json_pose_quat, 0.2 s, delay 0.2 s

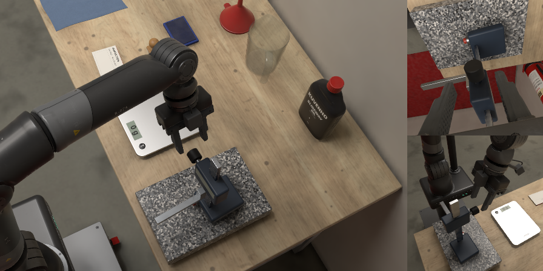R 509 20 1189, 3 -34 -94, 100 8 0, 51. Camera 280 -366 2144, 24 36 -90, 89 -46 5
{"arm": {"position": [0.509, 0.020, 1.189], "rotation": [0.126, 0.668, 0.724, -0.117], "gripper": 0.051}}

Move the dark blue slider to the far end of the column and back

{"arm": {"position": [0.509, 0.007, 1.156], "rotation": [0.126, 0.671, 0.722, -0.117]}}
